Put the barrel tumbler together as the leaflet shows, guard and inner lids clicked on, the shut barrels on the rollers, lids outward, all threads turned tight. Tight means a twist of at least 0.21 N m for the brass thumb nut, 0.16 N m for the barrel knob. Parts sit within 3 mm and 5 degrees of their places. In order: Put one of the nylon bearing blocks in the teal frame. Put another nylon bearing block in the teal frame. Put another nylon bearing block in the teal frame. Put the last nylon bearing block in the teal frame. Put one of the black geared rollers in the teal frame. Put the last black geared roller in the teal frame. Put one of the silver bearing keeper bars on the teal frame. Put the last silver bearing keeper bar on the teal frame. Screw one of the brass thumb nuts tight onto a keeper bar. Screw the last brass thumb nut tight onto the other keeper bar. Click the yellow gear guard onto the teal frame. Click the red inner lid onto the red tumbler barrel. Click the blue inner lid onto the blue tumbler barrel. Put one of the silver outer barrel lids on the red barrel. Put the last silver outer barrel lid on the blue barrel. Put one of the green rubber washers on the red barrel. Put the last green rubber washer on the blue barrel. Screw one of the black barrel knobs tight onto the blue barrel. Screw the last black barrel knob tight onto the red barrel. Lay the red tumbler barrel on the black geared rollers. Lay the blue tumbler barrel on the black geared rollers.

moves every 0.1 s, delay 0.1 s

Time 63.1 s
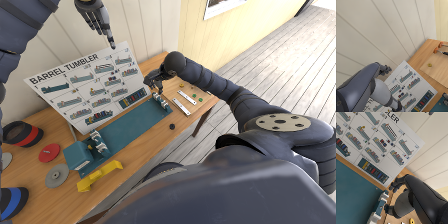C559 R489607352499600500439500579040t515519624i524573625m506575625r490540566l479539560e576595328 L449553364500600500543500410096t515512623i521394624m504394625r487393622l472396602e409537287

R529504538501532499500t500507499i500497499m500495499r500500498l500500499
R529504537501533499500t500498501i500502501m500500501r500500501l500500501
R529505537500533499500
R528505538500533500500
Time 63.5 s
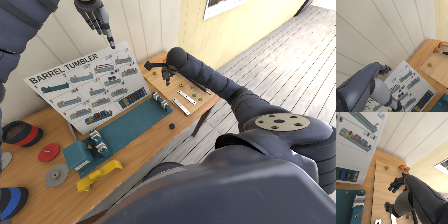C559 R502609369500600500485500599035t515523624i524572625m506572625r490540565l478539559e578594327 L449553364500600500543500410096t515512623i521394624m504394625r487393622l472396602e409537287

R528505538500533500500
R529505538500532499500
R529506537500532499500
R529508537500533499500
